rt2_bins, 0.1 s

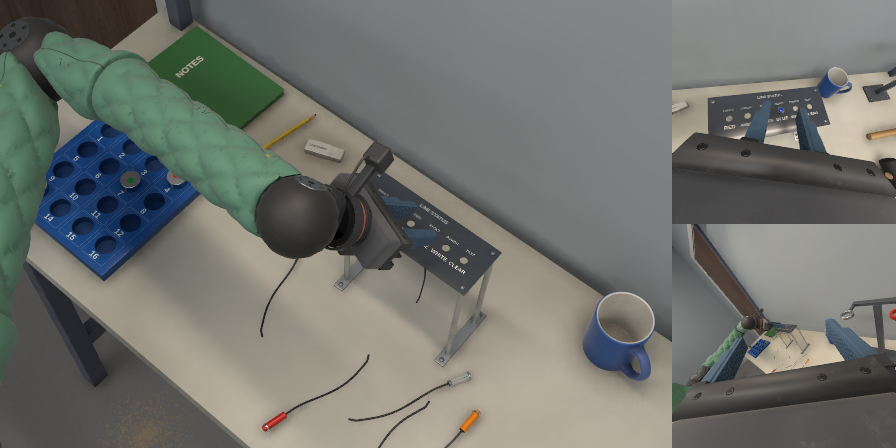R 765 -151 485, 6 100 -7, 95 -7 -29, 110. L 653 428 249, 72 23 -65, 30 -95 0, 36. Camera 430 -175 1278, 11 51 -85, 98 -20 0

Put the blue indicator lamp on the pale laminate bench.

0 128 128 128 128 128 128 0 131 129 126 128 128 128 181
